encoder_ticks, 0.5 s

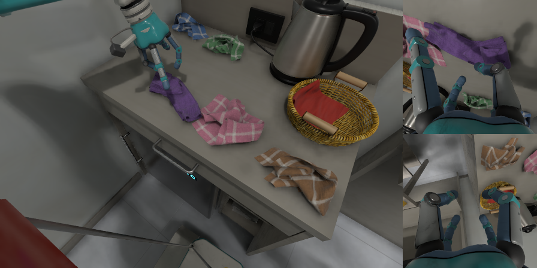R joints 26 42 -41 134 36 -101 36, 359 -198 334, 33 8 -94, 82 48 33, 59, tips 0 -36 123, 37 0 123, 0 36 123, -37 0 123. L joints 20 42 -24 86 60 -76 -34, 460 335 210, 14 -30 -94, -59 74 -32, 26, tips 0 20 123, 92 0 112, 0 -20 123, -92 0 112. Torso joints 561. Base. Head 31 54. Camera 138 38 514, 50 30 -81, 52 -85 0
2339,2525,1581,3568,2462,903,2460,59,0,-36,123,37,0,123,0,36,123,-37,0,123,2278,2530,1779,3021,2734,1188,1661,26,0,20,123,92,0,112,0,-20,123,-92,0,112,561,0,0,2048,2405,2668

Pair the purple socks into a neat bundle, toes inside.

2339,2525,1581,3568,2462,903,2460,59,0,-36,123,37,0,123,0,36,123,-37,0,123,2273,2499,1778,3068,2648,1146,1905,26,0,20,123,96,0,108,0,-20,123,-96,0,108,561,0,0,2048,2405,2668
